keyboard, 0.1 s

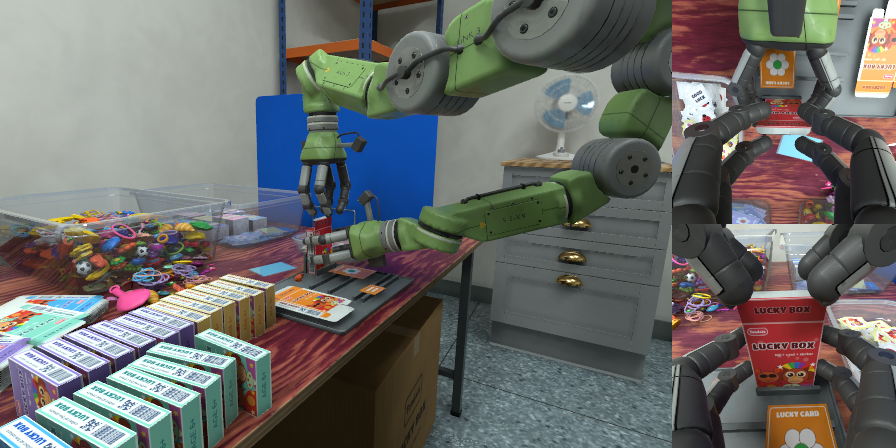R -26 211 804, -81 26 52, 54 0 84, 59, tips 18 -37 146, 18 38 146, -18 38 146, -18 -37 146. L -18 133 799, 5 100 -3, -53 0 -85, 23, tips 18 20 146, 18 -19 146, -18 -19 146, -18 19 146. Base. Camera 269, 0 20 98, 100 -1 0

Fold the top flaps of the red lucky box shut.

R> x15 L> z2
